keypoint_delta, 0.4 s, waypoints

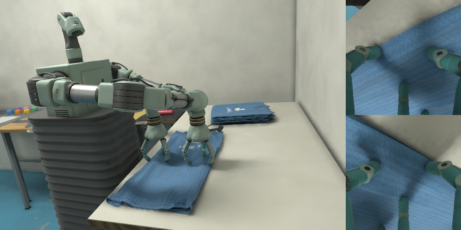R 60 447 906, 0 100 0, -35 0 -94, 75, tips 0 -46 147, 39 23 147, -39 23 147. L -111 446 971, -1 100 0, 35 0 94, 75, tips 0 46 146, 39 -23 147, -40 -23 147. Base. Camera 471, -3 27 96, 99 12 0

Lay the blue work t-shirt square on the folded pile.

R500510501499500495502500504t500500500i500500500m500499500 L499510500t500500500i500500500m500500500 B500500500
